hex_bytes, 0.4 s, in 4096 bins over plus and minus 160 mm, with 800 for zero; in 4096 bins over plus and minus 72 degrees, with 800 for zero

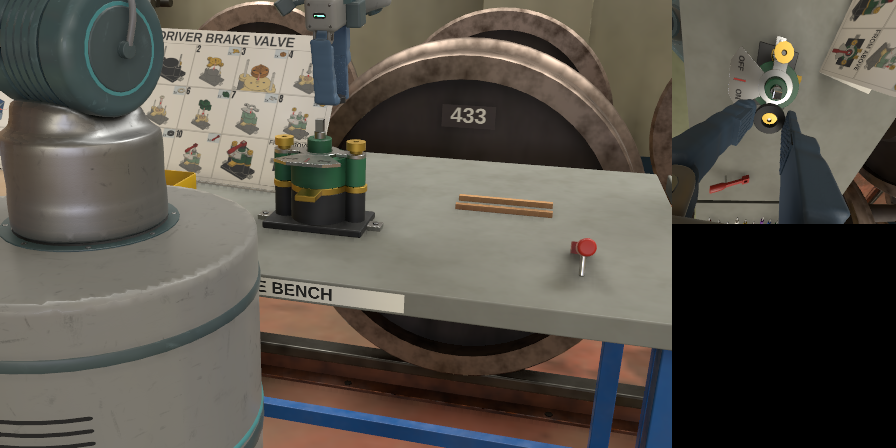R 3 191 1138, 5 99 12, 31 -13 94, 36. Camera 1251, 0 33 94, 100 -1 0

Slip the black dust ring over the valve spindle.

8E282C8D68028067C9AB4
